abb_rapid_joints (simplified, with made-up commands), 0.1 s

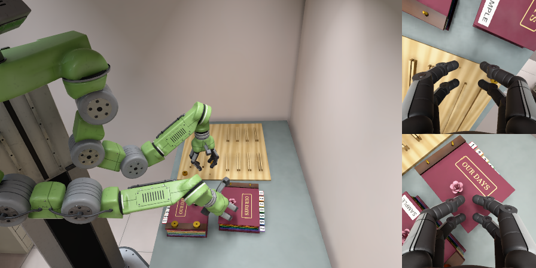R joints -56 37 24 28 39 -71 73, 406 422 84, 3 57 -82, 100 -5 0, 12, tips 18 -14 146, 18 14 147, -18 14 146, -18 -14 146. L joints 73 -26 62 80 112 158 99, 185 529 101, 1 0 -100, -50 -87 0, 35, tips 18 25 146, 18 -25 147, -18 -25 147, -18 25 146. Torso joints 689. Base. Camera 864 -87 904, -61 55 -57, 70 71 -7
T_ROB_R: MoveAbsJ [-56.1,37.4,24.0,27.9,39.4,-70.6,73.0], v10, fine, tool0;
T_ROB_R: g_MoveTo 11.6;
T_ROB_R: Set_thumb [18.3,-13.8,146.2];
T_ROB_R: Set_index [18.4,13.8,146.7];
T_ROB_R: Set_middle [-18.4,13.9,146.5];
T_ROB_R: Set_ring [-18.4,-13.9,146.4];
T_ROB_L: MoveAbsJ [72.7,-25.8,62.1,80.3,111.9,157.8,99.1], v10, fine, tool0;
T_ROB_L: g_MoveTo 34.8;
T_ROB_L: Set_thumb [18.3,25.4,146.4];
T_ROB_L: Set_index [18.4,-25.4,146.8];
T_ROB_L: Set_middle [-18.4,-25.5,146.7];
T_ROB_L: Set_ring [-18.4,25.1,146.5];
Set_torso [689.0];
Set_base [0.0,0.0,0.0];

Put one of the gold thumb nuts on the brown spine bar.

T_ROB_R: MoveAbsJ [-56.2,37.9,21.7,27.4,38.9,-67.3,71.1], v100, fine, tool0;
T_ROB_R: g_MoveTo 12.1;
T_ROB_R: Set_index [18.4,14.5,146.1];
T_ROB_R: Set_middle [-18.4,14.2,146.2];
T_ROB_R: Set_ring [-18.4,-13.9,146.3];
T_ROB_L: MoveAbsJ [80.3,-29.6,63.1,83.1,111.5,157.6,96.4], v400, fine, tool0;
T_ROB_L: g_MoveTo 34.6;
T_ROB_L: Set_thumb [18.3,25.8,146.3];
T_ROB_L: Set_index [18.4,-25.5,146.8];
T_ROB_L: Set_ring [-18.4,25.5,146.4];
